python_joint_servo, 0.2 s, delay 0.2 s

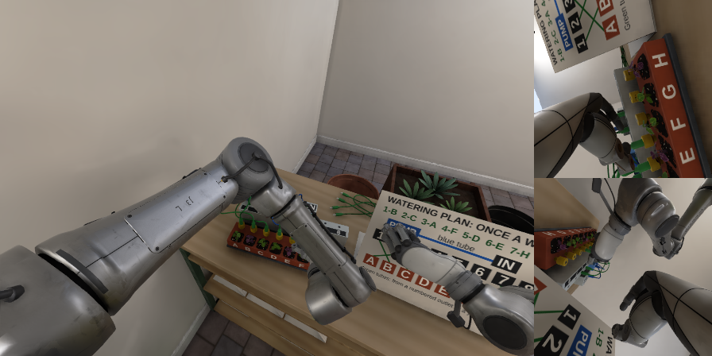R joints 52 88 -103 121 -94 -49 90, 503 -277 241, 98 3 -21, 1 97 23, 15, tips 15 29 134, 16 73 136, 7 47 80, -11 43 71. L joints 87 -1 -112 96 -160 106 -117, 534 -50 109, 66 63 -40, -71 70 -5, 12, tips 16 -31 122, 18 -71 124, 7 -47 79, -11 -44 70. Torso joints 811. Base. Head 7 42. Camera 138 7 716, 74 10 -67, 13 -99 0
right.servo_j([0.899, 1.532, -1.803, 2.112, -1.648, -0.858, 1.570])
right.gripper.move(0.015)
right.move_thumb(0.015, 0.029, 0.134)
right.move_index(0.016, 0.073, 0.136)
right.move_middle(0.007, 0.047, 0.080)
right.move_ring(-0.011, 0.043, 0.071)
left.servo_j([1.511, -0.012, -1.952, 1.675, -2.787, 1.849, -2.035])
left.gripper.move(0.012)
left.move_thumb(0.016, -0.031, 0.122)
left.move_index(0.018, -0.071, 0.124)
left.move_middle(0.007, -0.047, 0.079)
left.move_ring(-0.011, -0.044, 0.070)
torso.move(0.811)
base.move(0.000, 0.000, 0.000)
head.move(0.131, 0.732)

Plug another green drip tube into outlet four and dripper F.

right.servo_j([0.900, 1.532, -1.803, 2.113, -1.646, -0.856, 1.569])
right.move_thumb(0.015, 0.028, 0.134)
right.move_index(0.016, 0.072, 0.136)
left.servo_j([1.642, 0.147, -1.954, 1.879, -2.757, 1.560, -1.866])
left.move_index(0.018, -0.070, 0.124)
left.move_middle(0.007, -0.047, 0.080)
left.move_ring(-0.011, -0.044, 0.071)
